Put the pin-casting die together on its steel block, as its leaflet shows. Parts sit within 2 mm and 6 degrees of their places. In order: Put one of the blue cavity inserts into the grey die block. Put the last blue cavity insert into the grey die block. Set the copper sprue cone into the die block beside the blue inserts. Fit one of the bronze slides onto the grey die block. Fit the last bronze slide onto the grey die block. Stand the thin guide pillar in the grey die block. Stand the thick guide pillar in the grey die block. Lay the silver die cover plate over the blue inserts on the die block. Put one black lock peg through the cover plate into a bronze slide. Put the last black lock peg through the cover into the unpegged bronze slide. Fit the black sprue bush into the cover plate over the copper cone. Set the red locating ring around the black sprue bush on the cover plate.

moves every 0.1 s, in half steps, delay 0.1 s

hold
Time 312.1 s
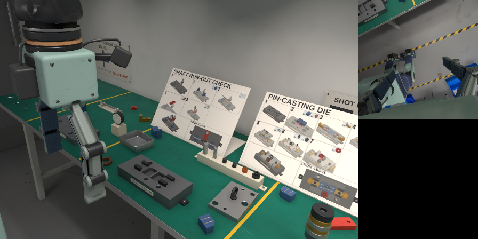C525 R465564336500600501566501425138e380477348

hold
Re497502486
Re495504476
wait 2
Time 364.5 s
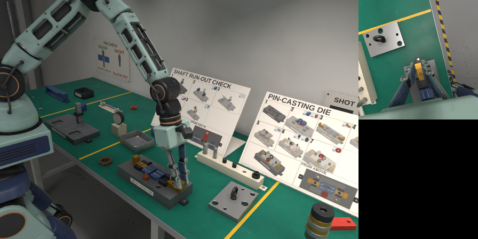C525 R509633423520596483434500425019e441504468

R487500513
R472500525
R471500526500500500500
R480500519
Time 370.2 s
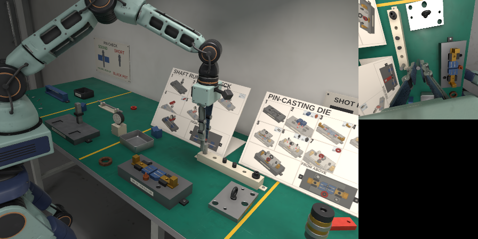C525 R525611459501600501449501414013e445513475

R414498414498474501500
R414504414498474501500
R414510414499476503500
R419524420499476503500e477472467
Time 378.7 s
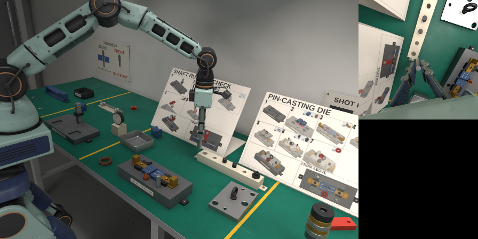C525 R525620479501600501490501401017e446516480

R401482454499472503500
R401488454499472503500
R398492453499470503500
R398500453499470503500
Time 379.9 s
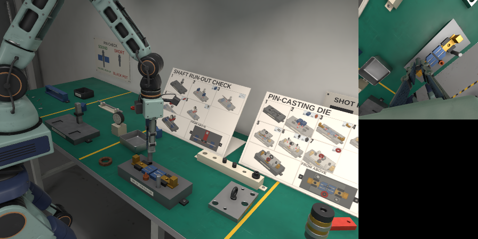C525 R482624459499600501532501405017e423490467

hold
R498504501
R497508499
R497510499
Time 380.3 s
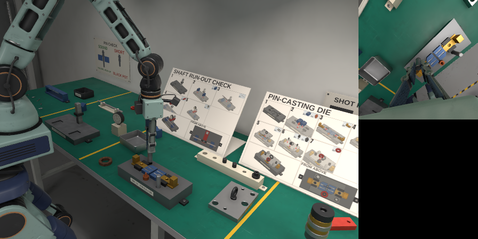C525 R482624459499600501532501405017e423490467

R498508501
R500508500
R500506500
R500504500
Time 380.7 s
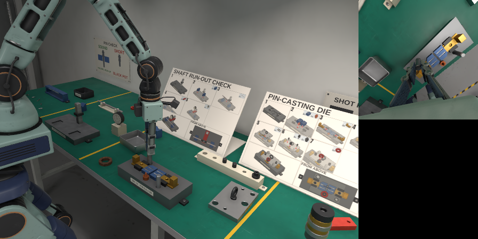C525 R482627459499600501532501405017e424491468

hold
hold
hold
R499512498
R499524498
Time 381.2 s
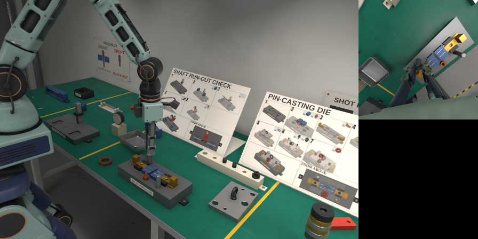C525 R482627459499600501532501405017e424491468

R500526500
R500518500
R500508500
R500502500
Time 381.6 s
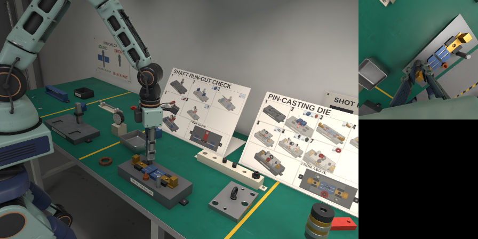C525 R482632459499600501532501405017e428493468

hold
hold
R500502500500500500510
R500502500500500500506
hold
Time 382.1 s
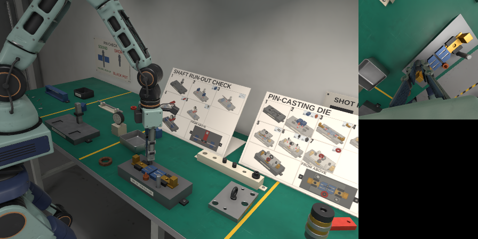C525 R482632459499600501532501405019e428493468

hold
R500486500
R500464500
R500450500
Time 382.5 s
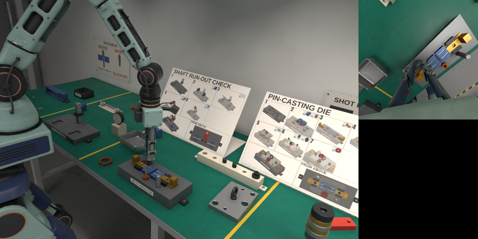C525 R482630459499600501532501405023e427493468

R500450500
R499464498
R500484500
hold
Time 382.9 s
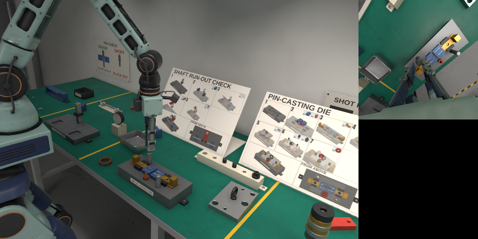C525 R481621459500600501532501405023e421489466

hold
hold
B500499500
B500495500
B499490500
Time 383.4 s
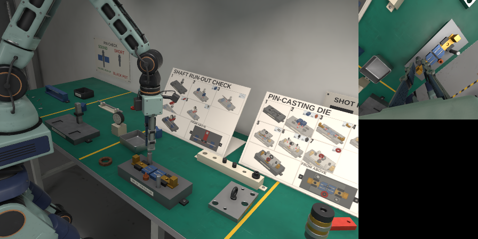C525 R482621459499600501532501405023e421489466

B499485500
B498481500
B498477500
B498473500
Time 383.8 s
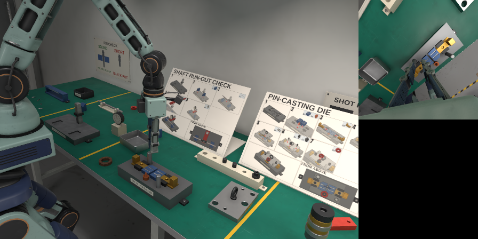C525 R485621454499600501532501405023e424489462

B498469500
B498467500
B497465500
B497464500
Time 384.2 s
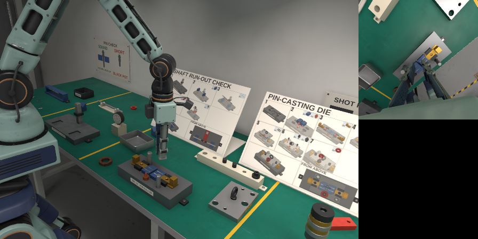C525 R493621444499600501532501405023e432489451

B497464500
B498464500
B498464500
B497465500
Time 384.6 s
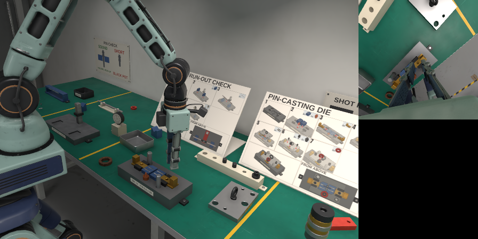C525 R503621431499600501532501405023e442489439

B497467500
B498471500
B498474500
B498478500
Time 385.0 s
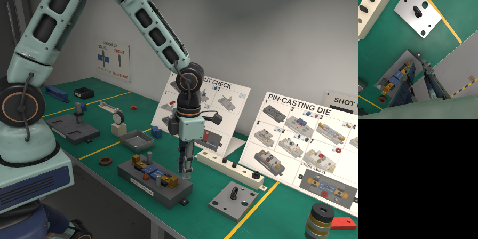C525 R512621420499600501532501405023e451489427

B499483500
B499488500
B499492500
hold
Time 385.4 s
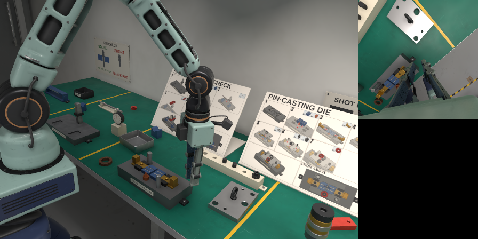C525 R517621413499600501532501405023e456489421

hold
hold
hold
hold
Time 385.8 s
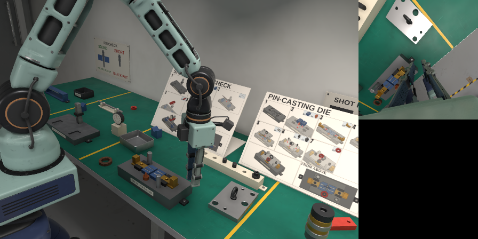C525 R517621413499600501532501405023e456489420

R530500510500486500540
R561500519500472500540
R590502528500458500540
R609502535499448498540
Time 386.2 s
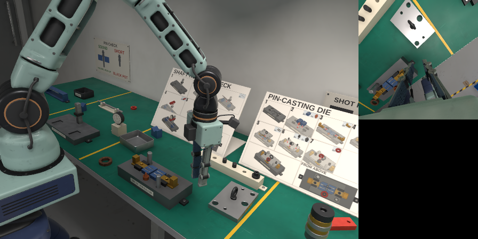C525 R523621415499600501542501409036e460491421

R615510538499444498540
R608520537499448498540
R573534524499464498539
R538540512501482497500
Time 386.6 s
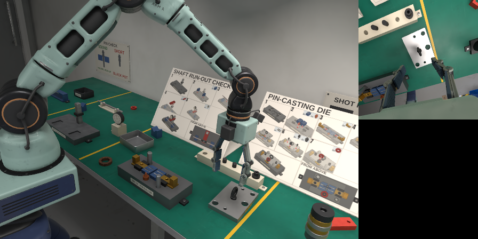C525 R547623422499600500574501432091e475504423

R513526503
R503508501
hold
hold
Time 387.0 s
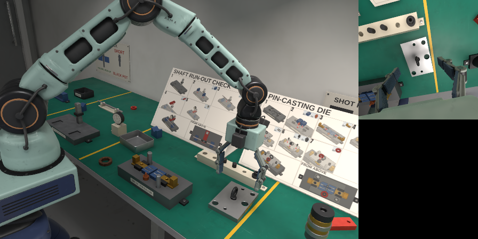C525 R552629424500600500579500438116e480509423

R500502500
hold
R500510500
R499526498
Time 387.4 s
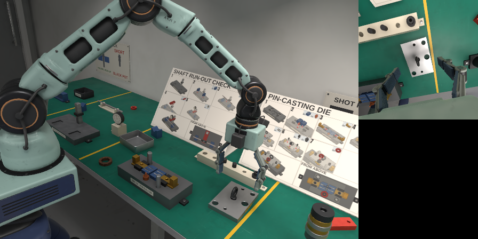C525 R552629424500600500579500438116e480509423

R499544498
R500560500
R500562500
R500558500
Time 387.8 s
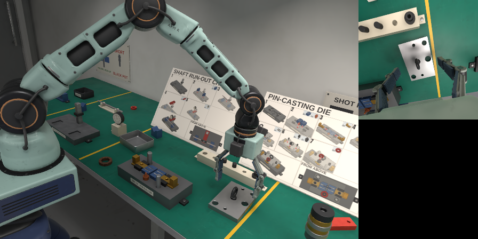C525 R552638424500600500579500438116e483513423

R500544500
R500530500
R500516500
hold
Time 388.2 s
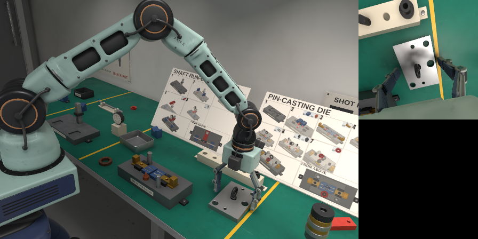C525 R552648424500600500579500438116e487519424

hold
hold
R500500500501498502472
hold
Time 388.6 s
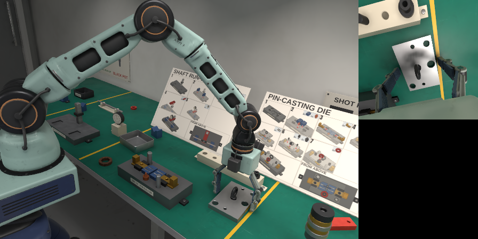C525 R552648424500600500579500438116e487519424

R502500499500500500500
hold
hold
hold
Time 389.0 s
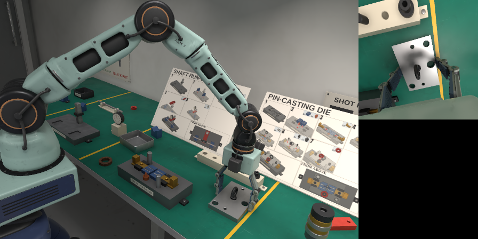C525 R552649424499600500579501439100e487519423

R498484501
R496458502500502500500e481476507
R483424506500514500500
R462396513501530497500
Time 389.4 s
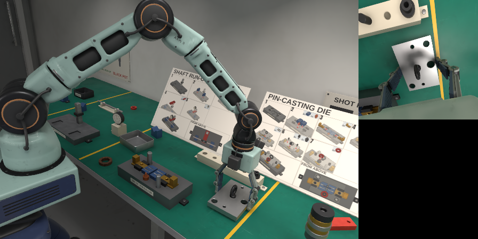C525 R551645424499600500578501437100e486518424

R434390520501548497500
R410408525500562500500
R399438531501568502500
R396460530501572502500
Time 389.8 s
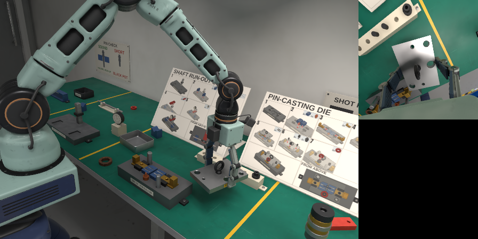C525 R535627429500600500547500412099e470501428

R398468529501572502500
R396472530502572504500
R397476532501572502500
R395480533501574502500e420472514
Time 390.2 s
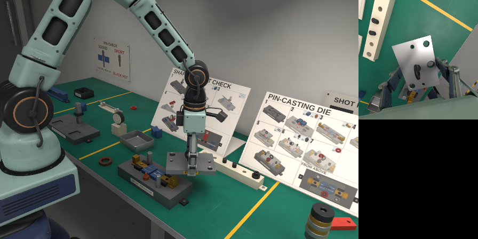C525 R513622435500600501493501400099e453491432

R399486531501570502500e428478509
R401492530501568502500e436482501
R420504523501556502500e454492503
R448518513501534502500e485504510
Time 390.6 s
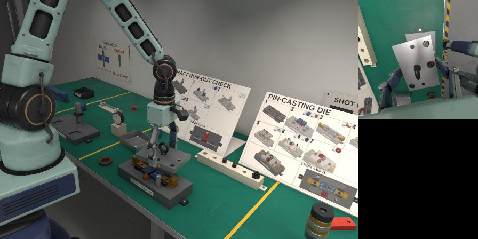C525 R492622442500600501443501418099e436485434

R478518505501516502500e504510512
R494504501e506508504
Re498502496
hold
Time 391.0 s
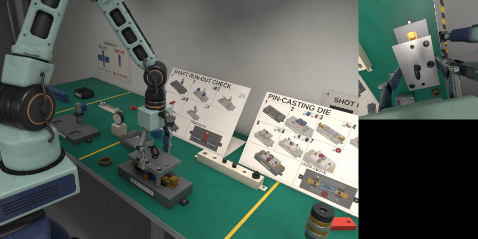C525 R487626443499600501434500425099e434486436

hold
R498494496
R496496493
R496498493
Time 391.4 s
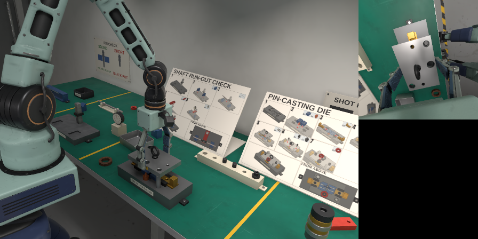C525 R487626442499600501434500425099e434486436

R499498498
R500500500
R500498500
R500494500
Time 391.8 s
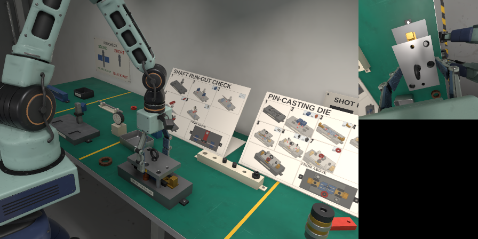C525 R486628442499600501434500425099e435486437

hold
hold
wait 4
R497502499
R497514499
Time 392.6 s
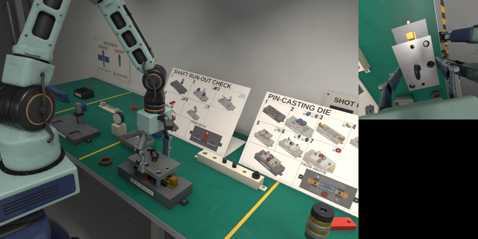C525 R487629442500600501434500425099e436487437

R497520499
R500516500
R498510501
R500504500
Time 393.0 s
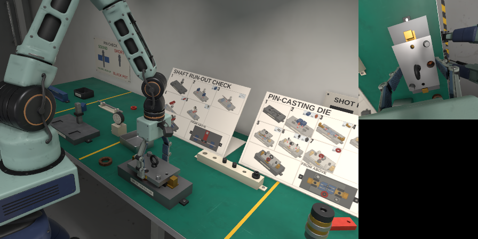C525 R486635442499600501434500425099e440489440

hold
R499496498
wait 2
R500506500500500500510
hold
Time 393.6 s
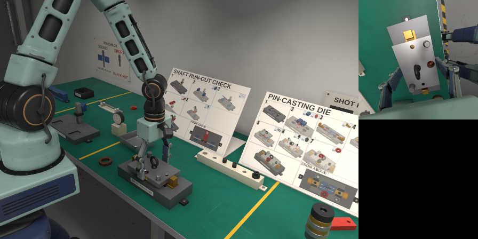C525 R486635442499600500434500425100e441490441

hold
R497500499502500499500
R497490499
R499472498
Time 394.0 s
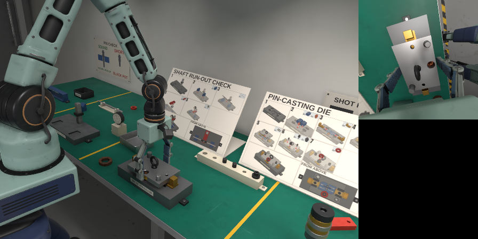C525 R486636442499600501434500425110e442491441

R500450500
R500434500
R500434500
R499452498
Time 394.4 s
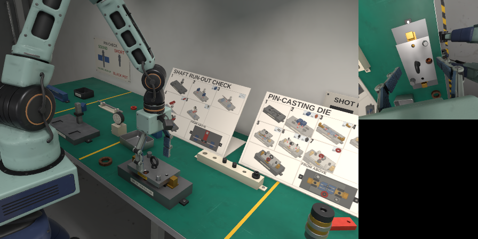C525 R486626442500600501434501425110e434485436

R500470500
hold
hold
hold
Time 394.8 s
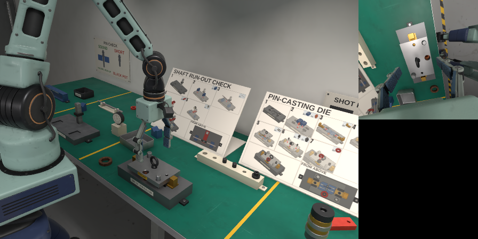C525 R486619442500600501434501425110e430482431

hold
R517482507500500500460
R539470514500500500460
R570478528500500500460
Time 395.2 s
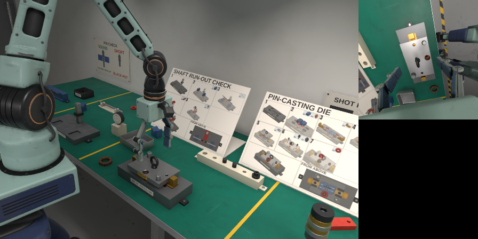C525 R487618442500600501434501425110e430483431

R596498539498500501460
R608512546498500501460
R610520545499500498460
R607526544501500497461
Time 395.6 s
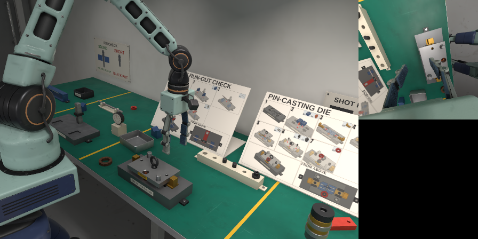C525 R506616450499600500434499425065e440490442

R606528545
R606530545
R607532543
R604536542
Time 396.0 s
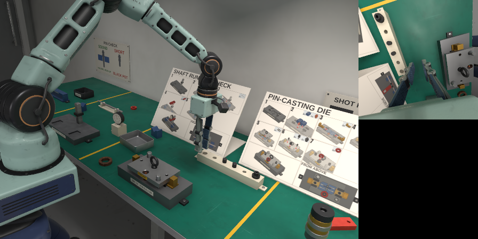C525 R529622460499600500434499425026e456505451

R593538538
R567538527
R538534517
R515520508
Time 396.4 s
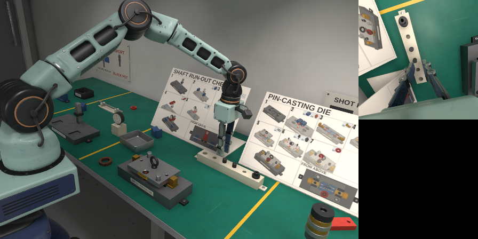C525 R549630468498600500434499425026e471522454

hold
hold
hold
R499508498
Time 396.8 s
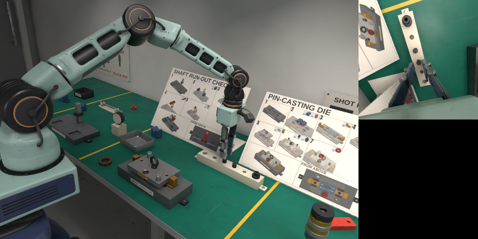C525 R550633469499600501434500425026e473525454

R498516496
R498526496
R500530500
R500520500
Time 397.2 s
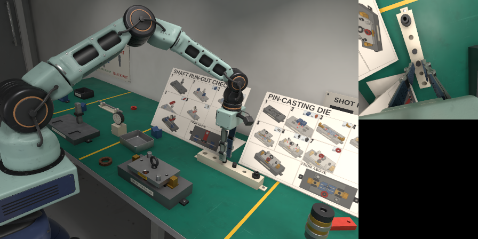C525 R550636468500600501434500425026e473526454

R502506499
hold
hold
R500500500500500500481
